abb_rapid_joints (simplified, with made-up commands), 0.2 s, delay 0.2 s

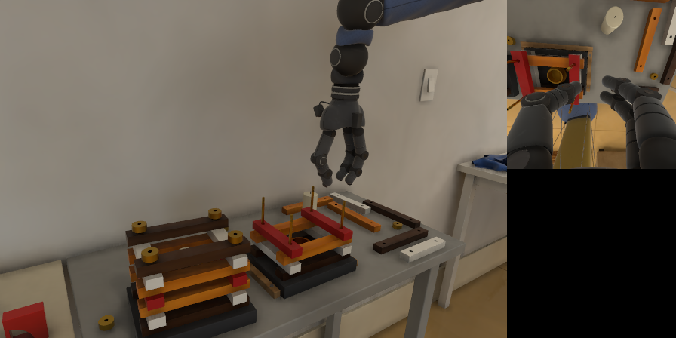R joints 125 53 -126 123 -73 12 -98, 632 -341 191, 1 -1 -100, -29 -96 1, 33, tips 0 -28 177, 15 27 178, -15 27 178. Torso joints 631. Base. Camera 261 379 456, 63 -72 -31, -75 -66 2
MoveAbsJ [124.7,53.2,-126.3,122.9,-73.5,11.9,-98.3], v10, fine, tool0;
g_MoveTo 32.7;
Set_thumb [0.0,-28.2,177.0];
Set_index [15.2,27.2,177.9];
Set_middle [-15.2,26.7,178.4];
Set_torso [630.8];
Set_base [0.0,0.0,0.0];

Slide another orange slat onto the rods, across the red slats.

MoveAbsJ [122.0,58.9,-130.5,117.4,-72.1,7.6,-108.7], v300, fine, tool0;
g_MoveTo 33.0;
Set_thumb [0.0,-27.5,176.9];
Set_index [15.2,27.6,177.8];
Set_middle [-15.2,26.9,178.4];
